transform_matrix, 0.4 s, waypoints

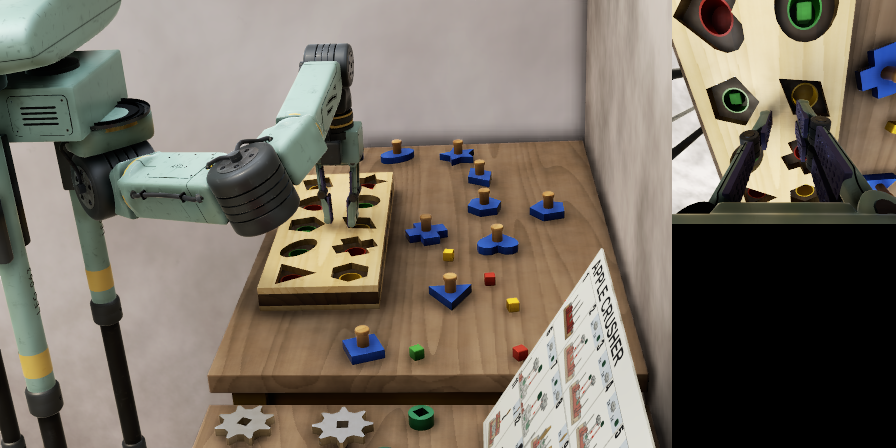R 544 129 68, 0 0 -100, 100 -2 0, 27. Base. Camera 830 -1421 751, -17 90 -41, 99 15 -8
matrix: 0.018 1.000 -0.004 0.544 1.000 -0.018 -0.001 0.129 -0.001 -0.004 -1.000 0.068; gripper: 0.027
base: 0.000 0.000 0.000

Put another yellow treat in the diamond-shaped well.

matrix: 0.069 0.998 0.002 0.707 0.998 -0.069 -0.001 0.092 -0.001 0.002 -1.000 0.058
